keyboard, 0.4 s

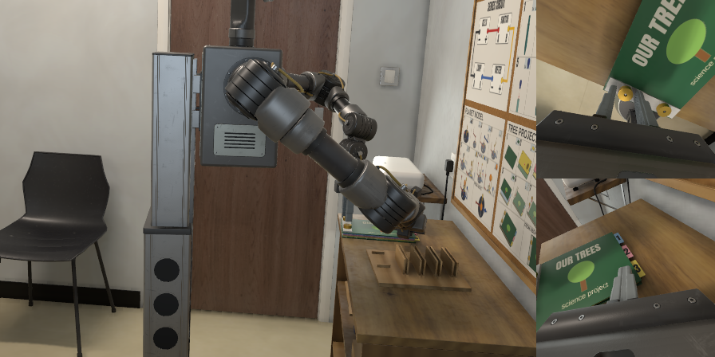R 446 512 1750, 34 51 79, 92 0 -39, 0. L 275 507 1870, 0 100 0, 14 0 -99, 32. Base. Camera 544, 1 21 98, 100 -5 0

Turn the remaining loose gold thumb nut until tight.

L> r1 q49
